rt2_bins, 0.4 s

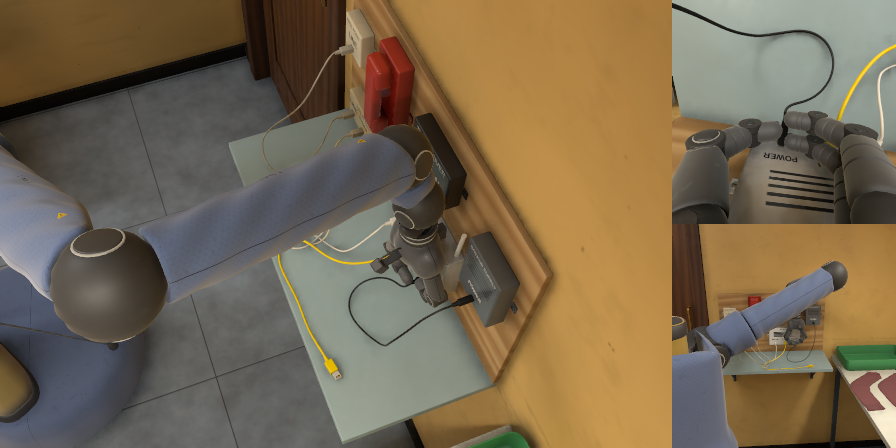R 461 -894 75, 9 -4 -100, 37 93 0, 2, tips 0 -14 159, 15 9 160, -15 12 160. Base. Camera -101 -1177 1238, 41 34 -85, 64 -77 0

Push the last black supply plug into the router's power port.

0 132 126 129 128 128 127 255 128 130 127 128 126 128 128 126 127 128 128 128
